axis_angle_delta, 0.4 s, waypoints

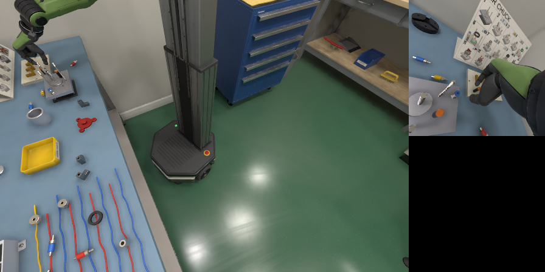R 408 -414 951, -1 -11 -99, 80 -60 5, 15, tips 15 26 124, 15 67 125, 6 44 74, -10 41 66. Base. Camera 388 582 1417, -40 -37 -83, -71 71 2

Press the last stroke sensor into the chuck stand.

position: 1.1 -4.2 -1.3; rotation: -0.59 0.54 0.60 13.0; gripper: 1.4; thumb: 0.0 0.0 0.0; index: 0.0 0.0 0.0; middle: 0.0 0.0 -0.1; ring: 0.0 0.0 0.0
base: 0.0 0.0 0.0
